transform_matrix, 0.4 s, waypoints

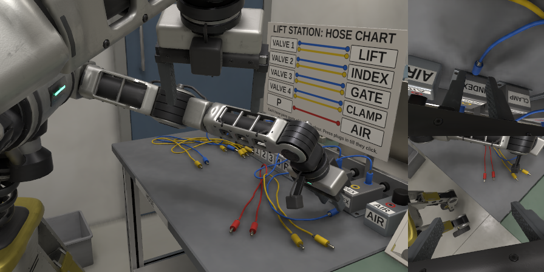R 358 -206 318, 10 51 -85, 96 -28 -5, 100. L 647 -14 38, 54 29 -79, -47 88 0, 30. Base. Camera 287 -673 431, 12 94 -33, 99 -12 0
right matrix: 0.265 0.959 0.101 0.358 0.812 -0.279 0.513 -0.206 0.520 -0.054 -0.852 0.318; gripper: 0.100
left matrix: -0.698 -0.466 0.544 0.647 -0.365 0.885 0.291 -0.014 -0.616 0.004 -0.787 0.038; gripper: 0.030
base: 0.000 0.000 0.000

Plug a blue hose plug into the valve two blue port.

right matrix: 0.265 0.959 0.101 0.358 0.812 -0.278 0.513 -0.206 0.520 -0.053 -0.852 0.318
left matrix: -0.698 -0.465 0.545 0.650 -0.364 0.885 0.289 -0.013 -0.617 0.004 -0.787 0.017
